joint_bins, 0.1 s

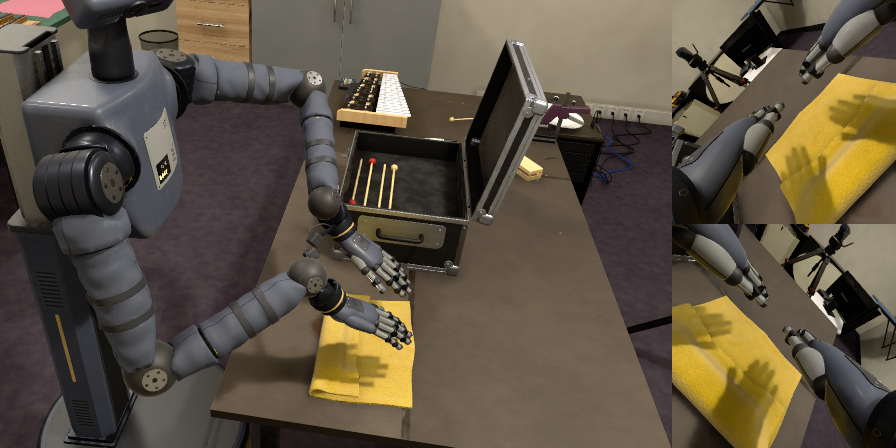R joints 14 13 -30 106 6 -75 21, 517 -88 708, 3 1 -100, 97 22 3, 29, tips 56 104 74, 27 143 97, 5 153 102, -18 145 97, -40 121 87. L joints 79 33 -116 105 26 -51 87, 524 82 708, 3 -1 -100, -96 29 -3, 29, tips 55 -104 74, 27 -144 97, 5 -154 102, -17 -145 97, -40 -123 85. Torso joints 614. Base. Camera 477 -980 1608, -2 82 -57, 100 7 6

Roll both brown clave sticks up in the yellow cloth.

113 130 126 132 112 147 136 79 128 128 128 128 128 128 128 128 128 128 128 128 128 128 128 115 130 127 133 97 121 144 78 128 128 128 128 128 128 128 128 128 128 128 128 128 128 128 128 128 128 128
